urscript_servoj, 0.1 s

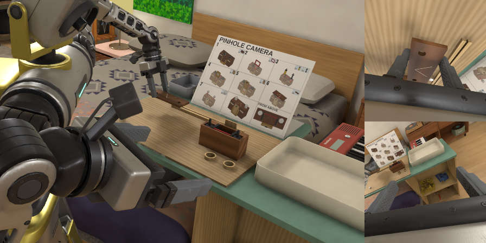R joints -11 62 75 120 -56 90 -6, 291 -366 410, 68 66 -34, 65 -74 -15, 110. L joints 26 112 -63 82 -39 55 96, 279 607 98, 27 -22 -94, 64 77 0, 55. Torso joints 448. Base. Camera 271 -811 684, 6 89 -44, 100 -3 9
servoj([-0.1998, 1.0742, 1.3151, 2.0903, -0.9743, 1.5765, -0.1045]) # right
rq_move(0) # right
servoj([0.4517, 1.9516, -1.1066, 1.4371, -0.6733, 0.9675, 1.6729]) # left
rq_move(127) # left
set_torso([0.448])
set_base([0.000, 0.000, 0.0000])

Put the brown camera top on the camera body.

servoj([0.3652, 1.9633, -0.9046, 1.5610, -0.7670, 0.9512, 1.8881]) # left
rq_move(150) # left
set_base([0.000, 0.000, -0.0001])
